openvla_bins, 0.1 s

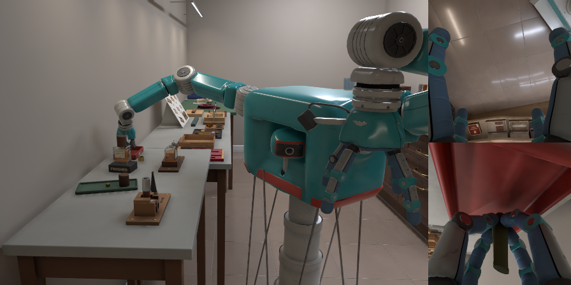R -395 21 1577, -11 72 69, -83 -44 33, 12, tips 0 -11 122, 11 0 122, 0 15 123, -13 0 122. L 217 77 497, 0 97 24, -46 -22 86, 126, tips 0 73 123, 73 0 123, 0 -73 123, -73 0 123. Base. Camera 441, 0 -97 -24

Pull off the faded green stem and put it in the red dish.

128 128 128 130 127 126 1 129 113 138 150 126 145 130 154 149 103 126 148 128 128 128 128 128 128 255 128 128 128 128 128 128 128 128 128 128 128 128 128 128 128
